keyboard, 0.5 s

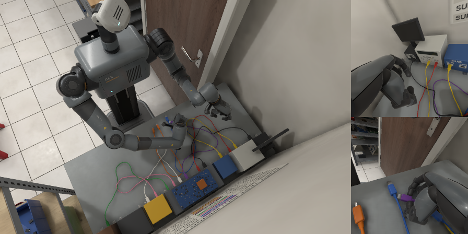R 92 1344 471, -24 97 5, 44 6 89, 3, tips 17 32 107, 25 59 108, 6 44 71, -13 40 63. L 317 1133 435, -4 99 -13, -99 -3 12, 13, tips 17 -26 108, 26 -66 109, 6 -44 75, -13 -40 67. Base. Camera 1342, 7 93 36, 100 -7 0

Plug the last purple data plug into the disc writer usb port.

R> a1 r6 s1 i1 q1 x3 thumb 0 1 -2 index 0 -1 -2 middle 0 0 -4 ring 0 1 -4
